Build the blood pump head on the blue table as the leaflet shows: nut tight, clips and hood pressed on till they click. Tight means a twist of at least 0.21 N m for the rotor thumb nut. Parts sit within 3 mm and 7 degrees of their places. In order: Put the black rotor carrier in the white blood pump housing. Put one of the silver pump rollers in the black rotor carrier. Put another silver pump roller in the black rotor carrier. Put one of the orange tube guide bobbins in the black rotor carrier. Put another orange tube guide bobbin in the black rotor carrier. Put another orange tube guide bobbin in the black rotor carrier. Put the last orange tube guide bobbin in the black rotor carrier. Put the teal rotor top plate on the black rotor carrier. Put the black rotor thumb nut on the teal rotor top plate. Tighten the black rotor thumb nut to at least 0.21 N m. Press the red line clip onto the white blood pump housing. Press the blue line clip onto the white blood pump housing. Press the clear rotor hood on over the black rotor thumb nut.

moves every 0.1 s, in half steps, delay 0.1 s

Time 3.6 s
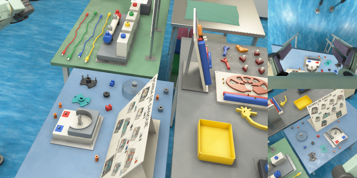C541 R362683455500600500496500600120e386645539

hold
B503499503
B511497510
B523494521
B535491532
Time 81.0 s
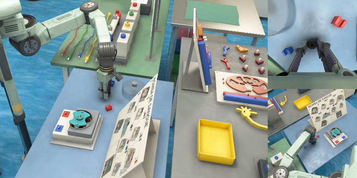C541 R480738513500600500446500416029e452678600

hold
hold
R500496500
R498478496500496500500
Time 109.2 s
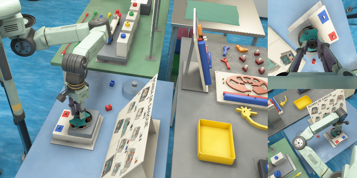C541 R456717458500600500434500575028e470672546

R503498502500608500500
R503498502500610500500e499496502
R503498502500612500500e498492503
R503498502498610499500
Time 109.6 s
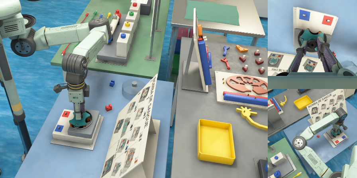C541 R456717458500600500507500600028e470671546

R503498502498610499500e501504503
R503498499498612499500e498490503
R503498499498612499500
R503498499498610499500
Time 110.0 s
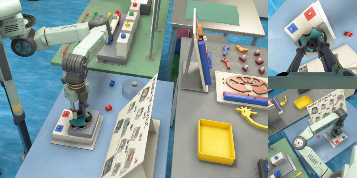C541 R456717458500600500575500566028e470670546

R502498501498586499500
R502498501498544499500
hold
hold
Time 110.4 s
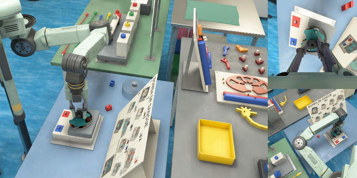C541 R456717458500600500599500513028e471673545

R503498499500500500510
R503498499500500500509
hold
hold
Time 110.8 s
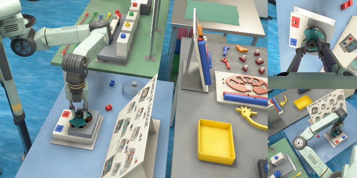C541 R457717458500600501599500512033e471673545

R499500502498492499500
R500500500500456500500
R500500500500416500500
R500500500500394500500
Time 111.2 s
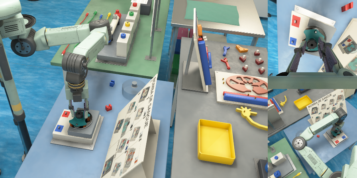C541 R457717458500600500597500523038e471672546

R499500502500388500500
R500498500499390502500
R500500500500390500500
R498500499500390500500
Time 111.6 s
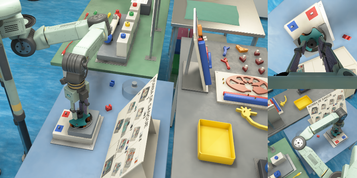C541 R457717458500600500554500584038e469667547

R498500499500390500500
R500500500500390500500
R502500501500390500500e499496502
R500498500500388500500
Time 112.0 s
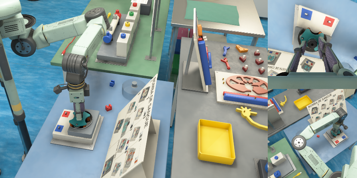C541 R456717458500600501479499598038e467660547

R500500500497388501500e502506501
R500500500500390500500e501502503
R500500500500392500500
R500500500500390500500e500500500
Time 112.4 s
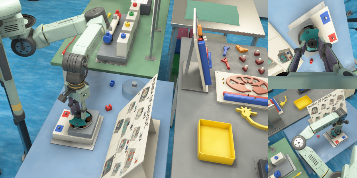C541 R456717458500600500416500554038e467660548

R500500500500390500500e502504501
R500500500500390500500e503508499
R503500499500388500500e500502500
R500500500500392500500e500500500
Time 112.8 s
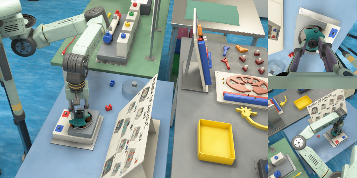C541 R457717458500600500403500478038e467660548

R500500500500390500500e503506499
R500500500500390500500
R500500500500390500500e500500500
R500500500500388500500e500500500
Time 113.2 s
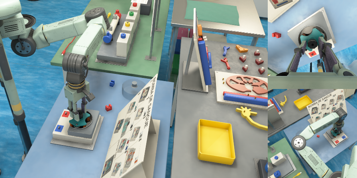C541 R457717458500600500446500416038e467660548

R498500499500396500500
R500500500500430500500
hold
hold
